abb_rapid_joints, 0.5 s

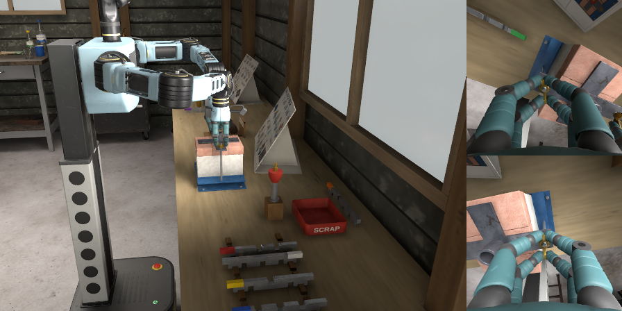R joints 87 50 -94 116 85 -85 165, 422 -168 179, 0 -1 -100, -16 -99 1, 0, tips 19 -8 131, 19 7 131, -19 9 131, -19 -7 131. L joints 91 20 -98 101 89 -82 -164, 420 8 178, 1 -1 -100, 42 -91 1, 0, tips 19 6 130, 19 -10 131, -19 -6 130, -19 10 131. Torso joints 753. Base. Camera 274 -1536 677, 13 92 -37, 99 -14 0
T_ROB_R: MoveAbsJ [87.1,50.4,-94.1,115.7,85.1,-85.3,164.6], vmax, fine, tool0;
T_ROB_R: g_MoveTo 0.0;
T_ROB_R: Set_thumb [18.6,-8.4,131.0];
T_ROB_R: Set_index [18.6,7.5,130.6];
T_ROB_R: Set_middle [-18.6,8.7,131.0];
T_ROB_R: Set_ring [-18.6,-7.3,130.9];
T_ROB_L: MoveAbsJ [90.9,20.0,-98.0,100.7,88.7,-81.6,-164.2], vmax, fine, tool0;
T_ROB_L: g_MoveTo 0.0;
T_ROB_L: Set_thumb [18.7,5.7,130.2];
T_ROB_L: Set_index [18.6,-10.3,131.2];
T_ROB_L: Set_middle [-18.6,-6.3,130.4];
T_ROB_L: Set_ring [-18.6,9.8,130.8];
Set_torso [753.1];
Set_base [0.0,0.0,0.0];

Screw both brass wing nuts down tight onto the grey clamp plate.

T_ROB_R: MoveAbsJ [88.6,50.8,-92.5,116.2,87.1,-87.2,138.5], vmax, fine, tool0;
T_ROB_R: g_MoveTo 15.6;
T_ROB_R: Set_thumb [18.6,-15.8,131.3];
T_ROB_R: Set_index [18.6,16.3,130.9];
T_ROB_R: Set_middle [-18.6,16.5,131.4];
T_ROB_R: Set_ring [-18.6,-15.7,131.2];
T_ROB_L: MoveAbsJ [92.6,20.0,-96.4,100.9,90.5,-83.8,-137.5], vmax, fine, tool0;
T_ROB_L: g_MoveTo 16.3;
T_ROB_L: Set_thumb [18.7,15.5,131.2];
T_ROB_L: Set_index [18.6,-15.7,131.3];
T_ROB_L: Set_middle [-18.6,-15.7,131.5];
T_ROB_L: Set_ring [-18.6,15.1,130.9];
Set_base [0.1,0.3,0.0];
